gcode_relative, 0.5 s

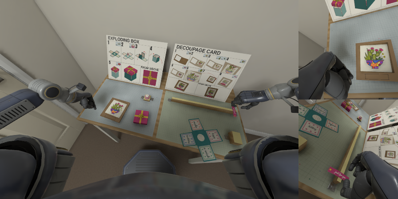R 396 -526 61, 0 0 -100, 26 97 0, 12, tips 18 28 106, 17 66 108, 6 44 74, -10 40 66, -22 39 60. L 382 320 76, -30 -26 -92, -94 -9 33, 0, tips 21 -44 80, 17 -47 124, 6 -44 74, -10 -40 66, -22 -38 60. Base. Head 0 56. Camera 103 4 581, 56 0 -83, 0 -100 0

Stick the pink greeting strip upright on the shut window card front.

T1 G91 G1 X-1.7 Y0.9 Z-6.6 A0.0 B0.0 C0.0 S12.8
T2 G91 G1 X0.2 Y-1.6 Z0.5 A0.2 B0.0 C0.0 S0.0
M100 (base) 0.0 -0.5 0.0
